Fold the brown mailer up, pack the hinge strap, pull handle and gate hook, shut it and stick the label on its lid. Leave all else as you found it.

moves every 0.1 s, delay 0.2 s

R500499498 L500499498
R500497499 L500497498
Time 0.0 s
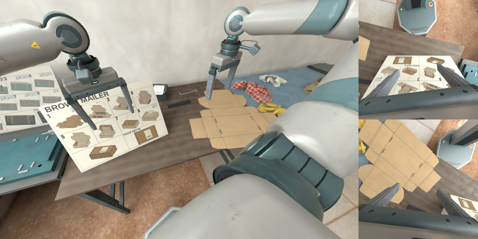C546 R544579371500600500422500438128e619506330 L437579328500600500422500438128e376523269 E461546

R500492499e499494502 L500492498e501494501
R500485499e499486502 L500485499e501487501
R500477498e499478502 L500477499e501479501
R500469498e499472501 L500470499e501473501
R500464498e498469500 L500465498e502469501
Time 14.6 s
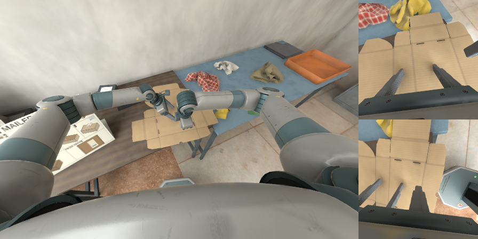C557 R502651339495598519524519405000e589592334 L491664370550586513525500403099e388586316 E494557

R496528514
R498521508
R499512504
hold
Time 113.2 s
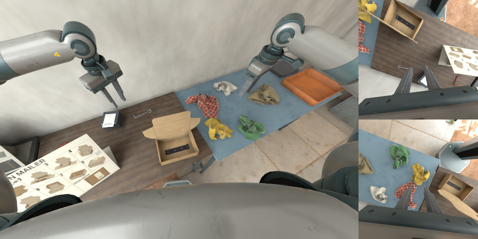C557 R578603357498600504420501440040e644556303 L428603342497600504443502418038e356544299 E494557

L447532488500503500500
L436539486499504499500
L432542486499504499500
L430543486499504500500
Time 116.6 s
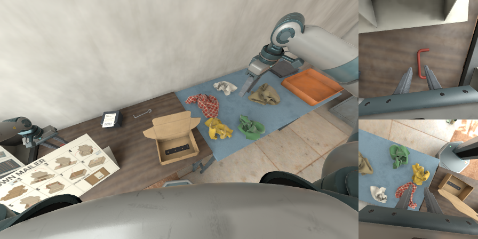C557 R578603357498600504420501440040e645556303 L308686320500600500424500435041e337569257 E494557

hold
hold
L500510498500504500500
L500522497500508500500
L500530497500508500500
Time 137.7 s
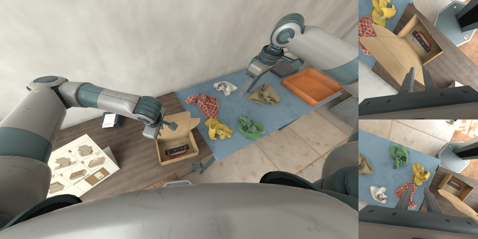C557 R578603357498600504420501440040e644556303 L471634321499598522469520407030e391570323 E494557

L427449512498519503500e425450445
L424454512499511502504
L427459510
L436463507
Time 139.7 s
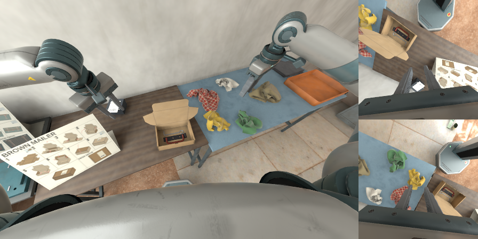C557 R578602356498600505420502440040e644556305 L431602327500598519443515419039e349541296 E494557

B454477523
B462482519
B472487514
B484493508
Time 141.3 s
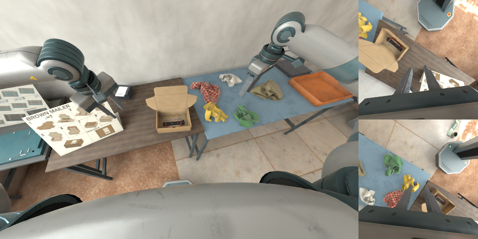C557 R578603357498600504420501440040e644556303 L431603328500598518443515419039e350541291 E494557

hold
hold
R500503499e498504502 L500503499e501504501
R499509499e498510502 L500509499e501510501
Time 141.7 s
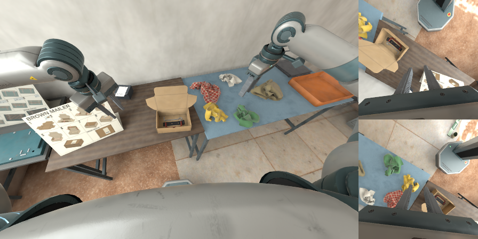C557 R578602357498600505420501440040e644556303 L431603327500598518443515419039e350541291 E494557

R499517499e499517502 L500517499e500518501
R499524499e499525502 L500525499e500526501
R500531499e499531501 L499532499e500532500
R500533499e499532501 L499533499e500533500
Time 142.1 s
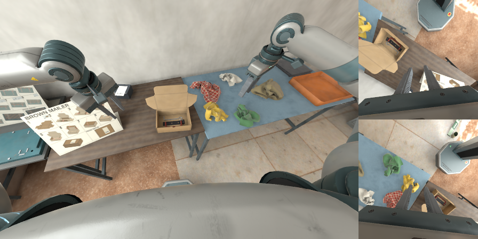C557 R578603357498600504420501440040e644555303 L431603327500598518443515419039e350541291 E494557

R500531499e499532501 L499531499e500532500
R500529498e499530501 L500529498e500530501
R500525498e499527502 L500526498e501527501
R500526498e499528502 L500527498e501528501
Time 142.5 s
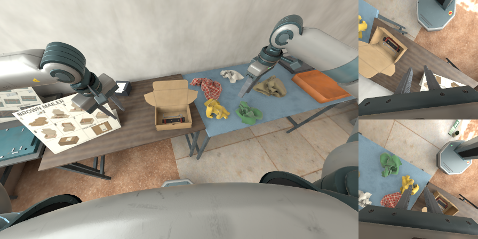C557 R578604357498600504420501440040e644555303 L431604328500598518443515419039e350541291 E494557

R500527499e499529502 L500528499e501529501
R499529499e498531502 L500530499e501531500
R499528499e498530502 L500528499e501529500
R499527499e498530502 L500527499e501529500
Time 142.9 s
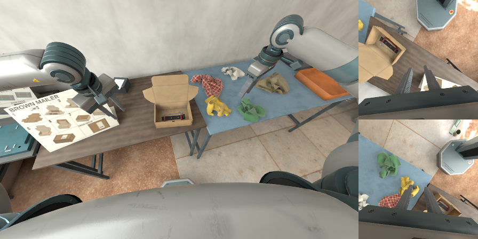C557 R578604357498600504420501440040e644555303 L431604328500598518443515419039e350541291 E494557

R500524499e498528502 L500524498e501528500
R500519499e498524503 L500519498e501523501
hold
hold
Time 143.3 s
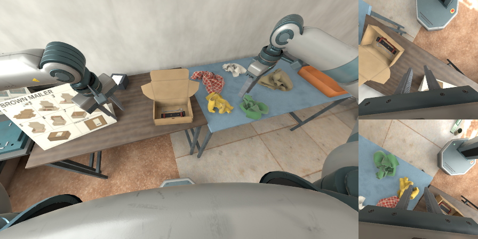C557 R578604357498600504420501440040e644555303 L431604327500598518443515419039e350541291 E494557

hold
L499500499
hold
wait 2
R483498510500491500500 L503499517499494500500
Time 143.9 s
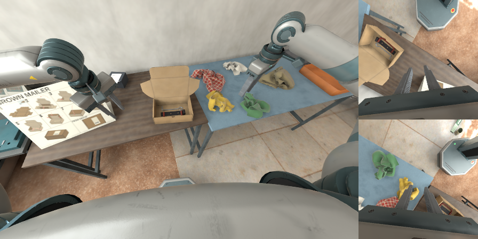C557 R578602357498600504420501440040e644556304 L431603327500598518443515419039e350541291 E494557

R466497522499482499497 L507499536497488501500
R448497535499473499500e456497552 L511498555496482501500
R440497543499469499497e448492556 L513499566495478502504
R436496545499467499500e443489555 L514499570495476502500
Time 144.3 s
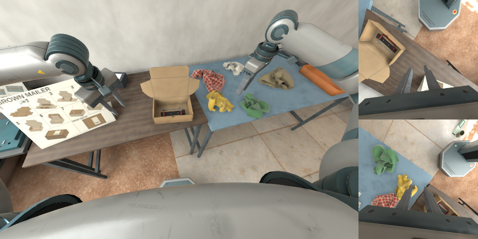C557 R572602361498600504427501432037e641556308 L432602334498599517449513415039e352541295 E494557

R434494544499466499496e440482552 L514498570496476502503
R434494543499465499500e436482549 L514499570496476502500
R434494544500465499500 L515500571496476502500
R434495545500465499500 L515504571496476502500
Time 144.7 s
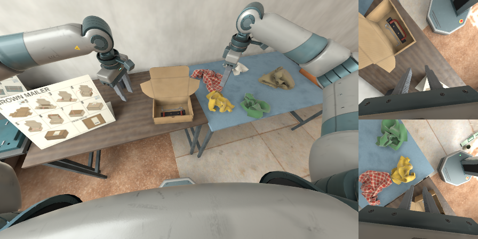C557 R552602375498600501456500410030e624553324 L437603355493599509472506404046e365540307 E494557

R435497545500466499500 L516508570496476502500
R439502538500470499500 L518514560497479502500
R446506529500476499497 L519518548498483502503
R463506518501484500497 L515514530
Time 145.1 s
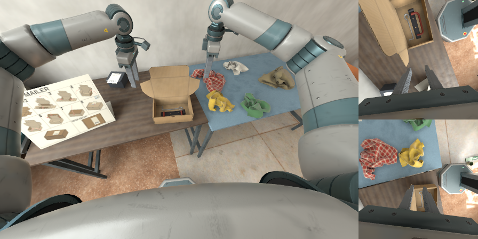C557 R532600389499600498492498400030e602548338 L441604378490599500497500400046e382540320 E494557

R479504508501492500500 L509508515501495501500
hold
hold
hold
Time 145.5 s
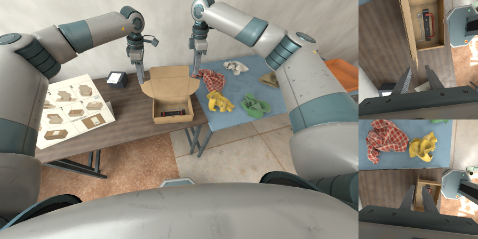C557 R520602395500600498510498400027e587548344 L446608388488599497509498400049e395542327 E494557

hold
hold
hold
hold
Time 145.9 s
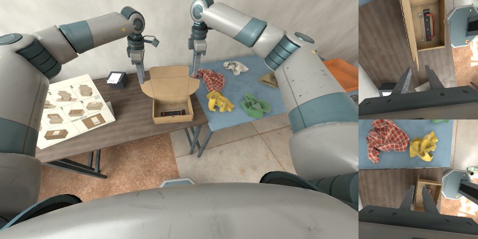C557 R520602395500600499510499400027e586548344 L446608388488599498509499400049e395543328 E494557

hold
hold
R501499499
R502499499
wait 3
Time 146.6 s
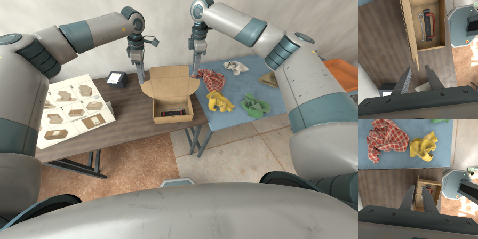C557 R520602395500600499510499400027e586548344 L446608388488599498509499400049e395543327 E494557

hold
R492499499 L499510499500500500497
R483498499500500500493 L498521500500500500487
R470498498501500500500 L496529500
R463499496504500500493e474497506 L496528500500500500488
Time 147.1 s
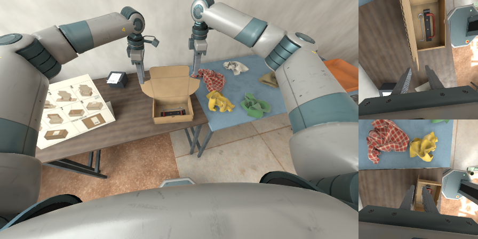C557 R520602395500600499510499400027e586548344 L446609388488599498509499400049e395543327 E494557

R467500494514500501500 L497520499
R477500492525500502500 L498510498500500500476
R490501490536500504500
R497501489543499505500
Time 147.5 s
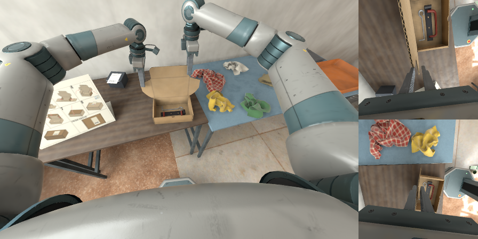C557 R510602395500600503510503400013e580548345 L445618388488599497509498400024e395548327 E494557

R499503489546499506500
R499504489546499505500
R498504490536499505500
R498503493522499503510
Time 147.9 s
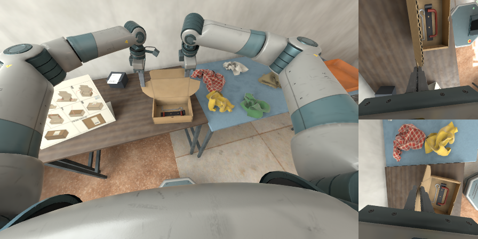C557 R508603393497590544508545411014e591551343 L445619389488599498509499400002e394548328 E494557

R501501499499499500500e501506499
R505500504478500497500e495493503
R514498508462500495518
R528496510454500495500
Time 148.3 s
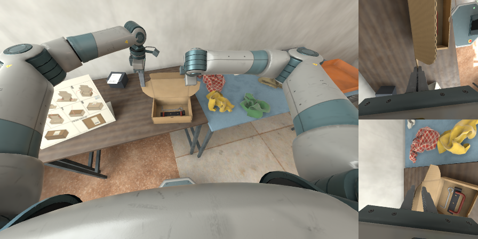C557 R507603391493572569507569428024e596558340 L445619389488599498509499400002e394548328 E494557

R538499510452501493506
R542510509456502488500
R536522506465502486500
R524531502478501489500
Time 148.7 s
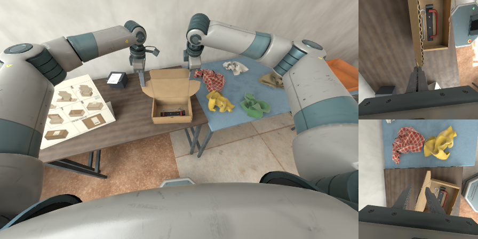C557 R515604395499595531510531405048e593551342 L445619389488599498509499400002e395548327 E494557

R515533499489501493488
R509532498
R505526498500500499488
R502516499
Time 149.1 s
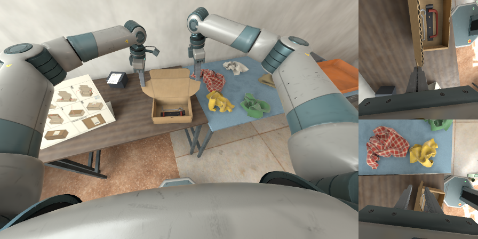C557 R524612396511599500510499400036e585552344 L445619389488599498509499400002e395548327 E494557

R501508499
hold
R500500499500500500476
hold
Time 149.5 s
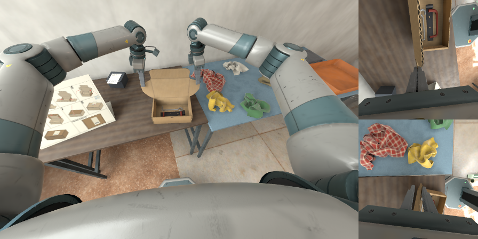C557 R525619396512599500510498401024e585555344 L445619389488599498509499400002e395548327 E494557

hold
hold
hold
hold
